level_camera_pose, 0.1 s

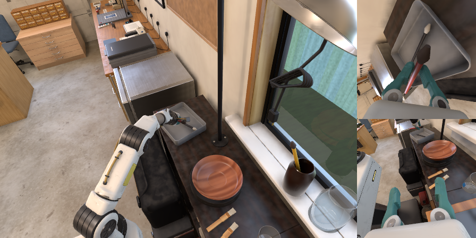R -17 739 115, -21 45 87, 96 -6 26, 72. L -115 852 843, 23 78 58, -43 62 -66, 10. Camera 987, -9 70 70, 99 13 0
R496685279479545587596494526072 L471713461523578558457562434010

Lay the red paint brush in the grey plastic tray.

L472716462530574561451566444000
